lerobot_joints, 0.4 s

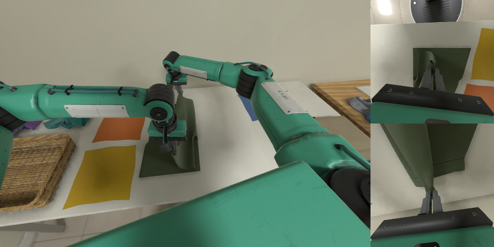R joints 84 22 -90 61 -110 84 -117, 788 -202 127, 19 -19 -96, 38 92 -11, 4. L joints 93 13 -92 119 93 -83 83, 379 -58 200, -4 -7 -100, 38 92 -8, 7. Torso joints 641. Base. Head -18 50. Camera 130 -25 628, 61 -20 -77, -31 -95 0
{"right_j1.pos": 84.0, "right_j2.pos": 21.8, "right_j3.pos": -90.0, "right_j4.pos": 61.3, "right_j5.pos": -109.7, "right_j6.pos": 84.2, "right_j7.pos": -117.1, "right_grip.pos": 4, "left_j1.pos": 93.3, "left_j2.pos": 12.7, "left_j3.pos": -91.6, "left_j4.pos": 118.7, "left_j5.pos": 93.3, "left_j6.pos": -83.2, "left_j7.pos": 83.4, "left_grip.pos": 6, "t1.pos": 641.4, "forward.pos": 0.0, "left.pos": 0.0, "turn_left.pos": 0.0, "pan.pos": -18.0, "tilt.pos": 49.9}

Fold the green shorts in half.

{"right_j1.pos": 83.9, "right_j2.pos": 19.4, "right_j3.pos": -92.0, "right_j4.pos": 59.8, "right_j5.pos": -111.8, "right_j6.pos": 84.8, "right_j7.pos": -117.0, "right_grip.pos": 0, "left_j1.pos": 90.1, "left_j2.pos": 18.3, "left_j3.pos": -91.9, "left_j4.pos": 122.1, "left_j5.pos": 89.9, "left_j6.pos": -78.9, "left_j7.pos": 82.9, "left_grip.pos": 7, "t1.pos": 641.3, "forward.pos": 0.1, "left.pos": 0.2, "turn_left.pos": 0.0, "pan.pos": -18.0, "tilt.pos": 49.9}
